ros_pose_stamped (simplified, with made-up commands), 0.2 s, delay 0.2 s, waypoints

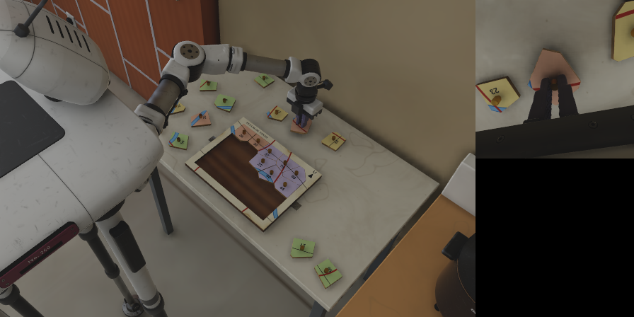R 845 -61 36, 0 0 -100, -4 -100 0, 11. Base. Camera -13 -636 1223, 41 42 -81, 71 -71 -1
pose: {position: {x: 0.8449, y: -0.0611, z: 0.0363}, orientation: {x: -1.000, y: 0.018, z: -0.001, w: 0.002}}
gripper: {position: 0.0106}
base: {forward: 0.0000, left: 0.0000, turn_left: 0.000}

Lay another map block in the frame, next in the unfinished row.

pose: {position: {x: 0.7787, y: -0.0427, z: 0.0653}, orientation: {x: -0.987, y: -0.163, z: -0.002, w: 0.000}}
gripper: {position: 0.0000}
base: {forward: -0.0004, left: 0.0004, turn_left: 0.000}
